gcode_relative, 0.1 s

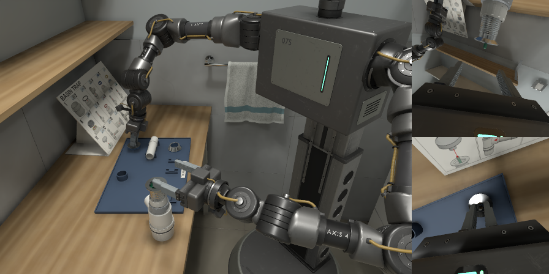R 467 -532 37, 18 -18 -97, -71 -71 0, 17. L 564 -24 251, 39 -92 0, 92 39 0, 78. Base. Camera 815 502 729, -48 -69 -54, -81 58 -2

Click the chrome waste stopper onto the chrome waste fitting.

T1 G91 G1 X0.2 Y1.5 Z10.4 A0.0 B0.0 C0.0 S0.0
